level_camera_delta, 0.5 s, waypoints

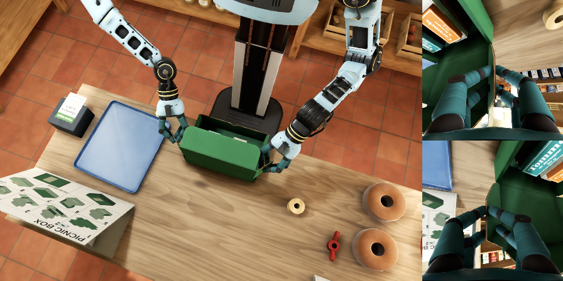R -149 912 348, 6 71 -70, 100 -4 4, 0, tips 19 -15 130, 19 1 129, -19 13 128, -19 -3 129. L 143 913 249, -48 77 -43, 70 3 -72, 0, tips 19 8 130, 19 -6 128, -19 -11 129, -19 3 129. Base. Camera 1960, -3 94 35, 100 3 0

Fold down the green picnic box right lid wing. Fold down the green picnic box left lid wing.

R541506513496557505500t500508497i500488493m500496500r500511494 L474505536486433504500t500494497i500506497m500512495r500489495 B500500500
